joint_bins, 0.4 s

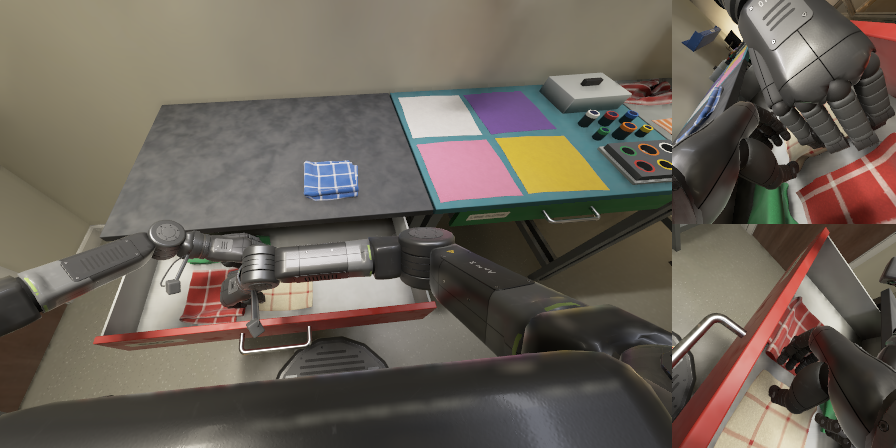R joints 49 -3 -91 87 42 -60 -1, 274 192 765, 11 -15 -98, -1 99 -15, 31, tips 15 24 124, 21 70 125, 4 69 125, -13 70 122, -27 71 110. L joints 47 58 -82 91 127 -40 -95, 373 193 767, 8 -25 -97, -1 97 -25, 30, tips 15 -24 124, 21 -70 125, 4 -69 125, -13 -70 122, -28 -71 110. Torso joints 333. Base. Head -5 56. Camera 69 -3 1412, 54 -5 -84, -9 -100 0

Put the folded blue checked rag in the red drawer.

128 138 133 144 126 134 129 82 128 128 128 128 128 128 128 128 128 128 128 128 128 128 128 146 132 116 145 99 132 165 80 128 128 128 128 128 128 128 128 128 128 128 128 128 128 128 128 128 128 128 128 128
